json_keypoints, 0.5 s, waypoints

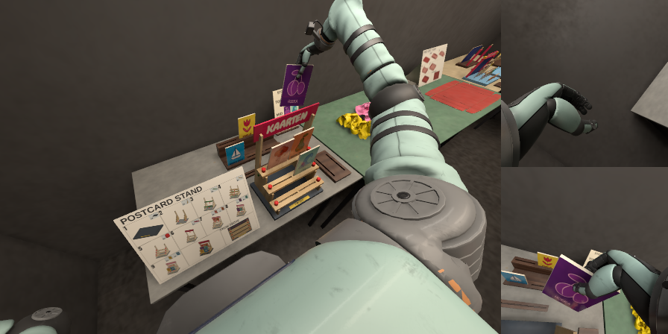R 548 -519 478, -2 33 -94, 91 -38 -15, 3, tips 13 30 105, 20 45 106, 6 47 105. L 404 423 441, 49 -14 -86, -83 23 -50, 20, tips 12 -23 105, 20 -56 106, 5 -56 106. Base. Head -30 50. Camera 64 -39 739, 55 -32 -77, -50 -87 0
{"right": {"points": [549.7, -559.5, 591.2, 537.1, -515.0, 479.8, 558.5, -523.9, 476.3], "thumb": [13.1, 30.1, 104.7], "index": [20.1, 45.1, 105.9], "middle": [5.8, 47.1, 105.0]}, "left": {"points": [345.7, 439.1, 544.6, 387.4, 427.5, 430.9, 420.7, 418.2, 451.1], "thumb": [12.4, -23.1, 104.8], "index": [19.8, -55.9, 105.9], "middle": [5.4, -55.7, 105.7]}, "base": [0.0, 0.0, 0.000], "head": [-0.522, 0.871]}

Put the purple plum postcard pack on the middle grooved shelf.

{"right": {"points": [485.6, -510.0, 647.8, 462.6, -455.0, 543.2, 481.5, -459.6, 538.5], "thumb": [14.4, 34.2, 103.7], "index": [19.5, 42.7, 105.1], "middle": [5.6, 46.1, 104.5]}, "left": {"points": [345.2, 438.9, 544.8, 387.0, 427.2, 431.2, 420.2, 417.9, 451.3], "thumb": [12.2, -23.1, 104.8], "index": [19.5, -56.4, 106.1]}, "base": [0.0, -0.1, 0.000]}
